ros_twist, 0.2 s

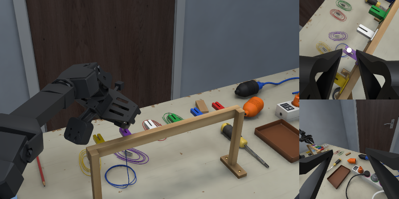R 268 -500 317, 72 69 -10, 68 -73 -10, 66. L 316 232 204, 27 -42 -87, -85 -53 0, 28. Camera -404 472 739, 78 -34 -53, -39 -92 1

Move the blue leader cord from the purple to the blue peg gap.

right_twist: {linear: {x: 0.000, y: 0.000, z: 0.000}, angular: {x: 0.00, y: 0.00, z: 0.00}}
right_gripper: {position: 0.066}
left_twist: {linear: {x: 0.005, y: -0.010, z: -0.020}, angular: {x: 0.00, y: 0.00, z: 0.00}}
left_gripper: {position: 0.028}
